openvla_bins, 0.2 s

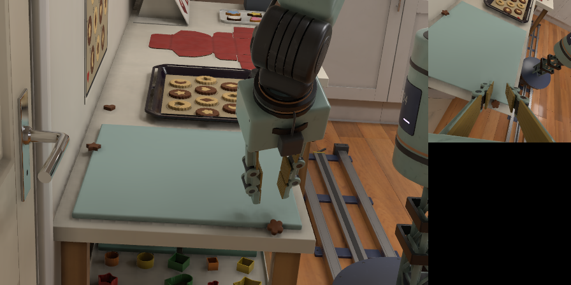R 94 74 1210, -2 60 80, 97 -17 16, 38. Camera 1399, 7 -92 -39

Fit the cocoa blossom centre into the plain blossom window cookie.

134 144 106 133 133 145 55
